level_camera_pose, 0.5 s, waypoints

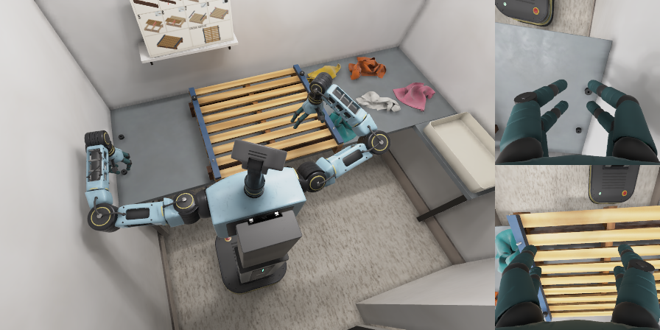R 291 930 731, 0 100 0, -96 0 -26, 112, tips 19 -66 131, 19 66 131, -19 66 131, -19 -66 131. L -554 1044 543, 0 100 0, -90 0 -43, 28, tips 18 22 131, 19 -22 131, -19 -22 131, -19 22 132. Base. Camera 1245, 2 88 47, 100 -2 0
R573732433500600500404500474112t500500500i500500500m500500500r500500500 L361761386500600500410500457028t500500500i500500500m500500500r500500500 B500500500

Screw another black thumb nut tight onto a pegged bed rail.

L354774396497600499448498414028
